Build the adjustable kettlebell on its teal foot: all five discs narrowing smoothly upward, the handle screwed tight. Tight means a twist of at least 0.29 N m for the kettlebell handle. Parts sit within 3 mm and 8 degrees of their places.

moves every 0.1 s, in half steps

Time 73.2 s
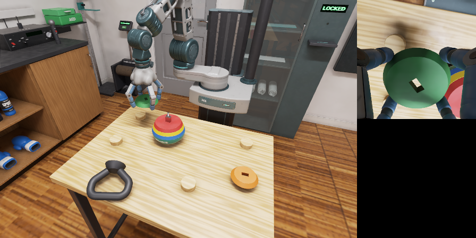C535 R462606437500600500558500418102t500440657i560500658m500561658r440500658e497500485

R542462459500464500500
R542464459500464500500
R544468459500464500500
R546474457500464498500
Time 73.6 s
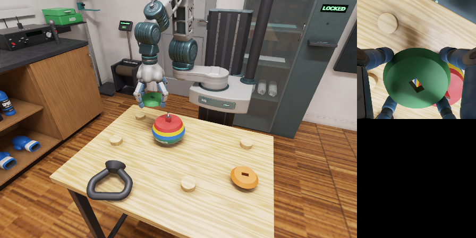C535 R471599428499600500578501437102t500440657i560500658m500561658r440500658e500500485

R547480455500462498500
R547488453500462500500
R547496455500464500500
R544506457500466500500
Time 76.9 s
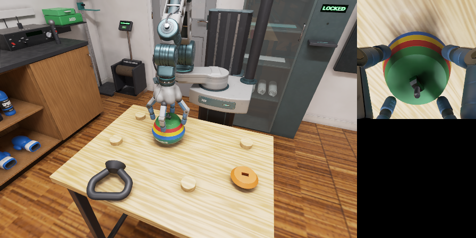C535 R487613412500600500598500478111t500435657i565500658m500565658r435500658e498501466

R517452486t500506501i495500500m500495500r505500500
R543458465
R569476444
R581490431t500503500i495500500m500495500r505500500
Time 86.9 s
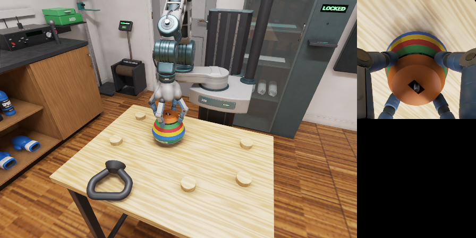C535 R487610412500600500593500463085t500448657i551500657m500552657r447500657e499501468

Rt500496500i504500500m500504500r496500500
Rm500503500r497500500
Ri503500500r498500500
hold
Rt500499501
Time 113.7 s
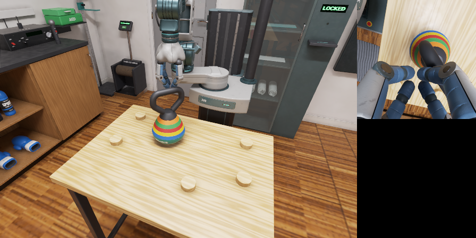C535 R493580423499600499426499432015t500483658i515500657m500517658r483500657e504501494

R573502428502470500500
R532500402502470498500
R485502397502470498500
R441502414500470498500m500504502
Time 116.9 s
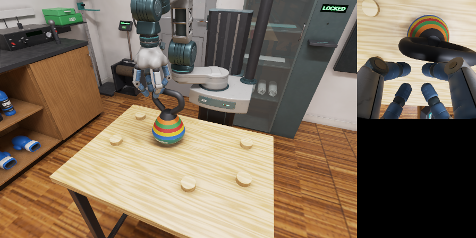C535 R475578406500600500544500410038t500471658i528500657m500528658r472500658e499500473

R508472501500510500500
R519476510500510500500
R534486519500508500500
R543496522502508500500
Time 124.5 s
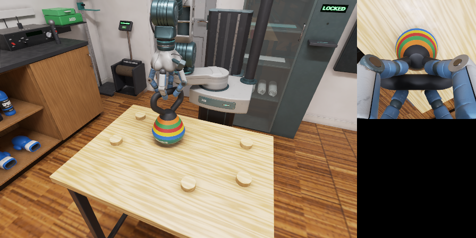C535 R487582412500600500402500520044t500469657i531500657m500533657r467500658e503500480

R500450502t500486501i514500501r488500500
R502426502t500488501m500511501r489500500
R502414500i506500500
R500418500500500500500t500498500
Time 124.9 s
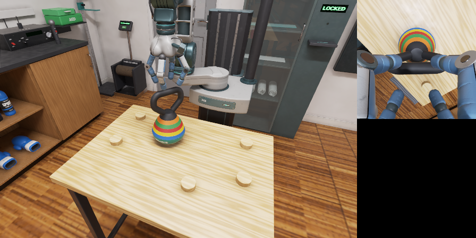C535 R488568412500600500402500522069t500456658i544500658m500544658r455500658e504500483

R500428500
R500452500m500501500
R500480498
hold
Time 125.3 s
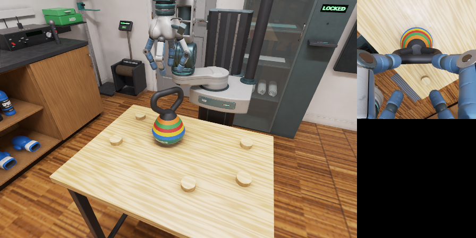C535 R488558413500600500403500522071t500455657i545500657m500545658r455500658e505500482

hold
hold
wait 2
R500502500
hold
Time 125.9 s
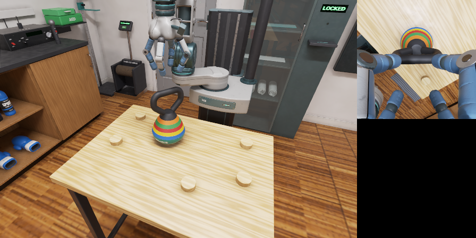C535 R487558412500600500403500522072t500455657i545500657m500545658r455500658e504500482

R500502500
hold
hold
hold
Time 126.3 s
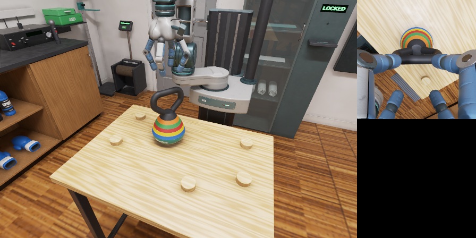C535 R487558412500600500403500522072t500455657i545500657m500545658r455500658e504500482

hold
hold
hold
hold
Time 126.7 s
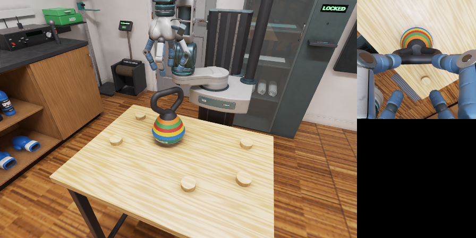C535 R487558412500600500403500522072t500455657i545500657m500545658r455500658e504500482

done
